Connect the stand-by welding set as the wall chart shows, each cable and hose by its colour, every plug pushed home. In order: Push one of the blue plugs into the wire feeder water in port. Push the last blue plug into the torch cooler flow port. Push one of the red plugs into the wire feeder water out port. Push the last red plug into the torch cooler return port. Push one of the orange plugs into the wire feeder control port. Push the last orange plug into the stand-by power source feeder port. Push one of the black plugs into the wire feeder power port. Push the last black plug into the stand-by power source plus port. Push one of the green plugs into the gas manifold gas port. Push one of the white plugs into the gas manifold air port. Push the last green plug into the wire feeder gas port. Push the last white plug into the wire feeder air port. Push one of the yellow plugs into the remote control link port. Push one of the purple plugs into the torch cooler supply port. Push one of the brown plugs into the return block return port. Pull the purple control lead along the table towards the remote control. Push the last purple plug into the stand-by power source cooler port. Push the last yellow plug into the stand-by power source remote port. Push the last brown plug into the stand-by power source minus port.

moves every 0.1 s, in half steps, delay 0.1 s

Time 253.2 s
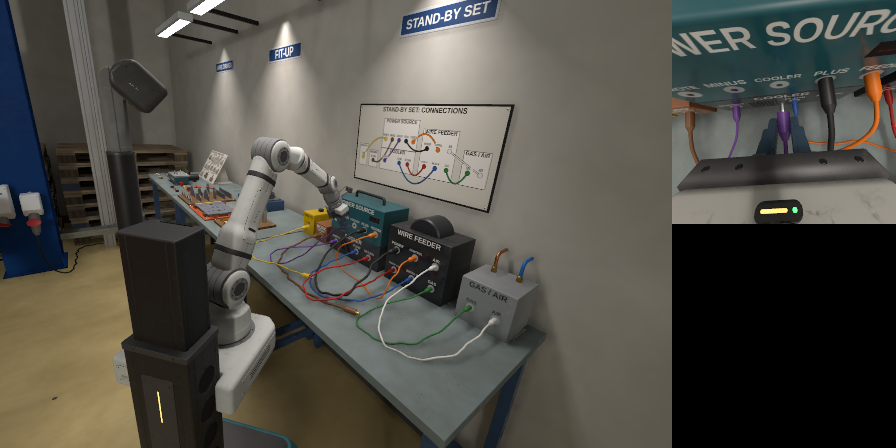C518 R518616577538588530562500421017e452530486

hold
hold
R500500500
R502500504
R506500506
R506500506
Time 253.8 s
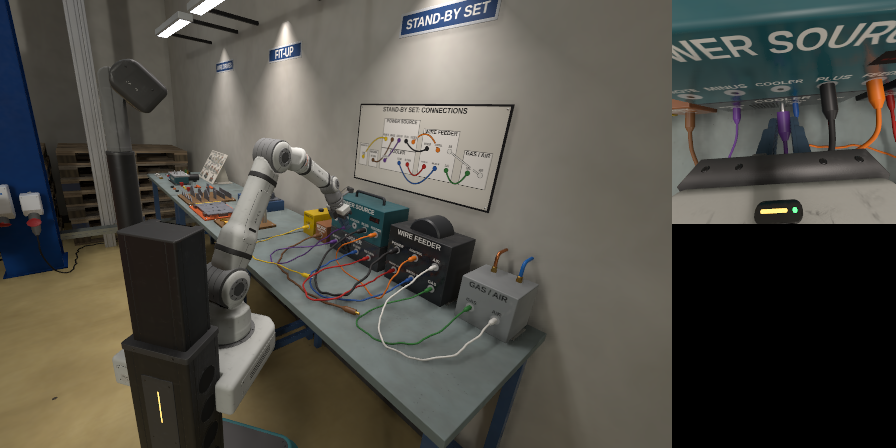C518 R519616578538588530562500421017e452530486

R507500504
R507498504501500498500
R507500507
R507500507
R508500505
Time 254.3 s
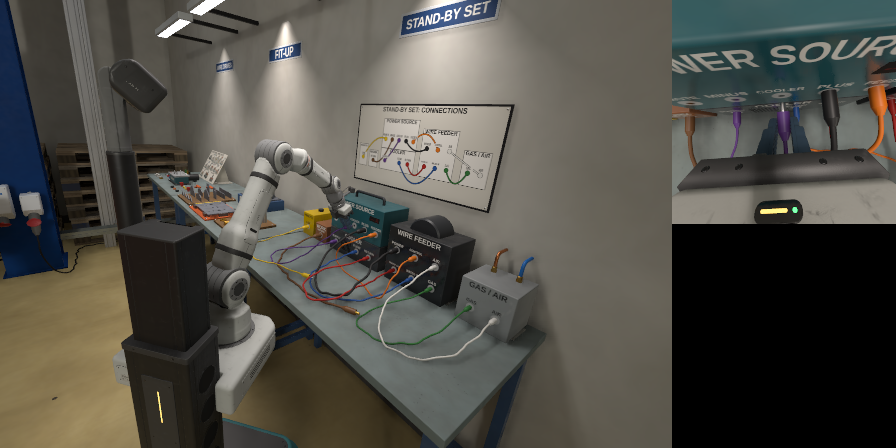C518 R521616580539587530562500421017e453531488

R508498505
R508498505
R507500507
R507500507
R508498505
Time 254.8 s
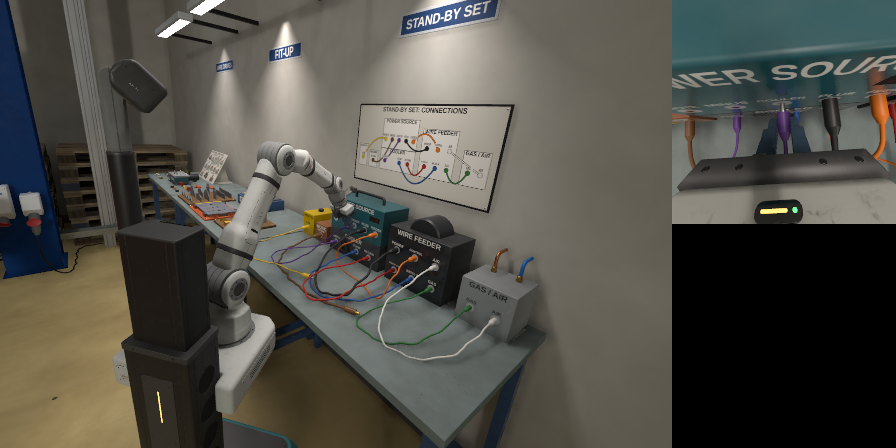C518 R523616582539587530562500421017e455532489

R510500507
R512500508
R513500509
R513500509
R515500510
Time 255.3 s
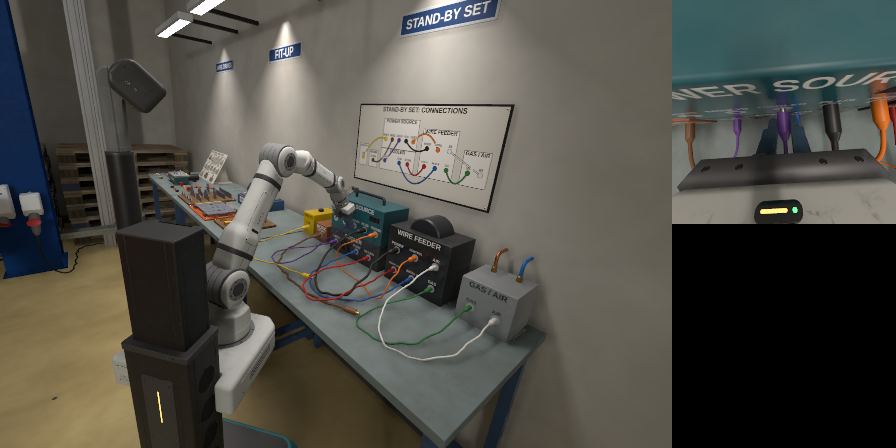C518 R524616583538588530562500422017e456534491

R518500512
R518500512
R517500514
R521500516
R503502502500500500500
